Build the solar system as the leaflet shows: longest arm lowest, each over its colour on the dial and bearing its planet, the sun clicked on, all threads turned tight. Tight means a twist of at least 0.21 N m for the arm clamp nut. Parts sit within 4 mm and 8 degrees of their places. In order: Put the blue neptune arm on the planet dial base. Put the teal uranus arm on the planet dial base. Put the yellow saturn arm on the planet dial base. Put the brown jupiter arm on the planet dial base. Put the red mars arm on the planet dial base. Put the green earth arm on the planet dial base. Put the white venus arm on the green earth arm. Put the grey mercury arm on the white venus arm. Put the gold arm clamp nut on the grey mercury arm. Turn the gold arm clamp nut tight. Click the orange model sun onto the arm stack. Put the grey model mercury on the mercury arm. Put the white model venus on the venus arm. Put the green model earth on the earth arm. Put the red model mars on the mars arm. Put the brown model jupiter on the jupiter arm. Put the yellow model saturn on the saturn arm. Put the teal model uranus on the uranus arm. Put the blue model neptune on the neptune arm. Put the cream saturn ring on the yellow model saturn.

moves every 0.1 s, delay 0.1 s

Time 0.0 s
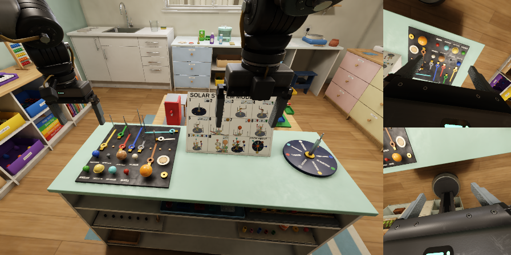C539 R531560326500600500600500500110e576472277 L416581356500600500400500500110e392503299 E500539

hold
R500497500 L500497500
R500490500e500491500 L500490500e500491500
R500482500e500482500 L500481500e500482500
R500476499e500477499 L501475500e500476500
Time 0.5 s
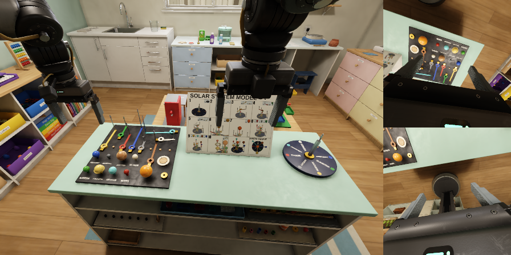C539 R531559326500600500600500500110e576473277 L416580356500600500400500500110e392504299 E500539

R500474499e500477498 L500474499e501476499
R500475500e500478499 L500476499e501477499
R500482500e500480502 L500482500e499481501
R500491500e501485503 Le498487502
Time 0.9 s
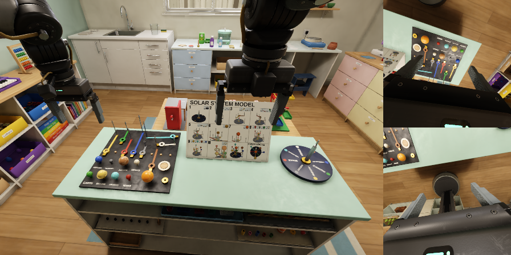C539 R531558326500600500600500500110e576473277 L416579356500600500400500500110e392503299 E500539

hold
L500500500
hold
hold
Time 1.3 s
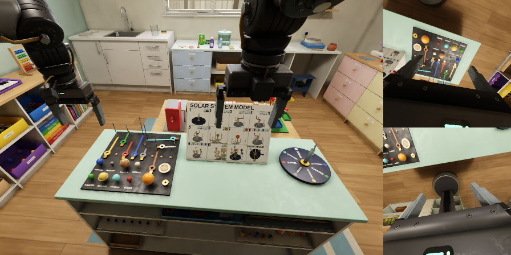C539 R531560326500600500600500500110e576472277 L416581356500600500400500500110e392503299 E500539

hold
B500500498
L500500500 B500500490
B500500478
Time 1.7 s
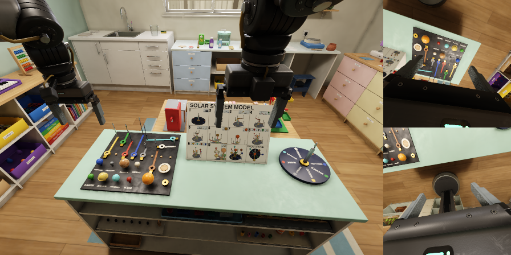C539 R531560326500600500600500500110e576472278 L416581356500600500400500500110e392503299 E500539

R502500500 B500500465
L503499501 B500500454
B500500444
R502500500 B500500435
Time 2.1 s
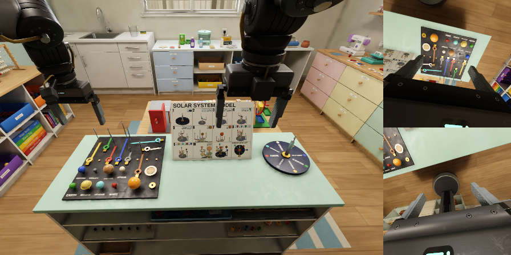C539 R531560326500600500600500500110e575472279 L416581356500600500400500500110e390503297 E500539

L501500500 B500500429
R501499499 B500500427
B500500426
L501499499 B500500426
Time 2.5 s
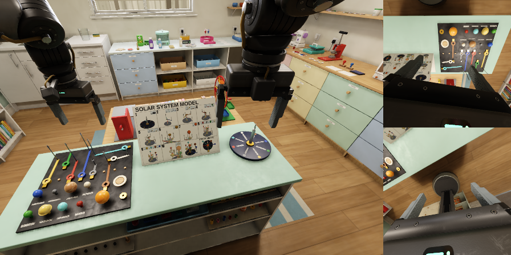C539 R531560326500600500600500500110e575472279 L416581357500600500400500500110e390503296 E500539

R501500499 B500500431
B500500436
L499500499 B500500443
B500500454
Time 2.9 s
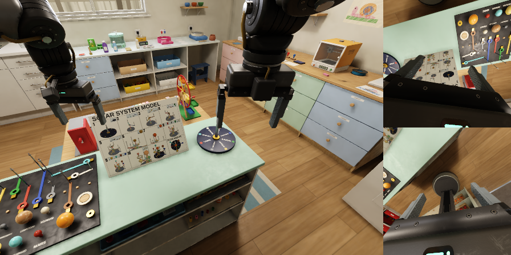C539 R531560326500600500600500500110e575472279 L416581356500600500400500500110e390503297 E500539

R498500500 L498500499 B500500466
B500500478
B500500490
R498499500 L497500499 B506500493
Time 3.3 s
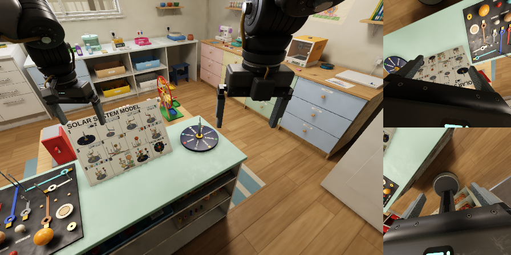C539 R531560326500600500600500500110e576472278 L416581356500600500400500500110e392503299 E500539

L498500499 B518500488
B531499478
R502503506 L503503507 B543499468
B552498462
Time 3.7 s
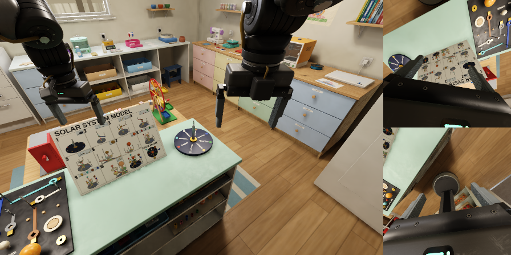C539 R531559326501600501600499500110e576472278 L416581357501600501400501500110e391503297 E500539

B558498457
B561497455
R501499498 B561497455
L501498498 B558498457
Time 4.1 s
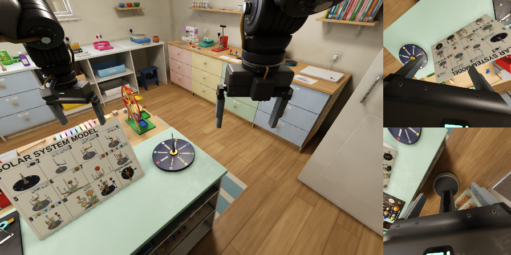C539 R531560326500600500600500500110e575472275 L416581356500600500400500500110e391503293 E500539

B551498463
B543498467
B531499477
B518499488
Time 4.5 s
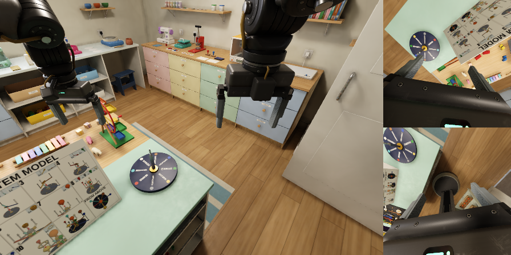C539 R531560326500600499600500500110e576472275 L416582356500600500400500500110e391503295 E500539

R498497494 L498497493
hold
L498498496
hold
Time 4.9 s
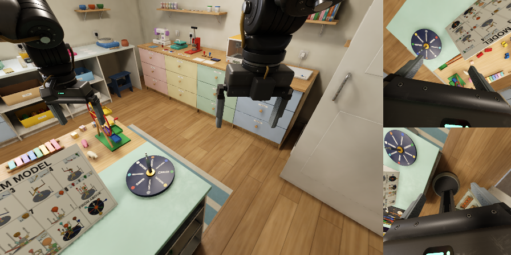C539 R531560326500600500600500500110e577472278 L416581356500600500400500500110e392503300 E500539

hold
hold
L500500500
R499499498
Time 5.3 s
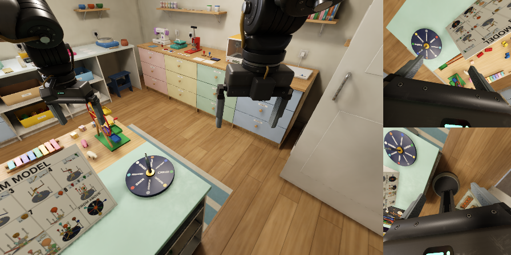C539 R531560326500600500600500500110e576472277 L416581356500600500400500500110e392503298 E500539

hold
hold
E501500
E514504
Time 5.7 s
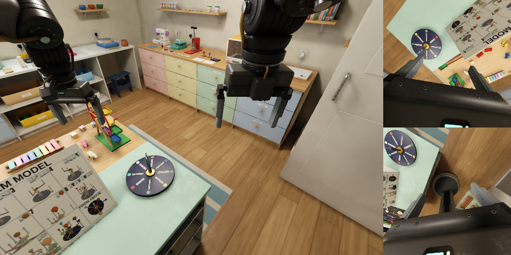C539 R531560326500600500600500500110e576472278 L416581356500600500400500500110e392503299 E500539

E541511
E574519
E600526
E609528
